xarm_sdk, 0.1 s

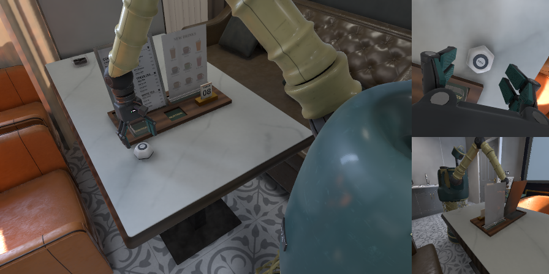R 653 -392 74, -14 12 -98, 70 71 -1, 92. Base. Camera 304 289 718, 12 -74 -67, -99 -14 -2
arm.set_servo_cartesian([653.0, -392.1, 74.5, -179.4, -10.5, 135.3])
arm.set_gripper_position(697)
base.move(0.0, 0.0, 0.0)

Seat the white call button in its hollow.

arm.set_servo_cartesian([649.3, -388.2, 46.0, -179.5, -10.6, 137.3])
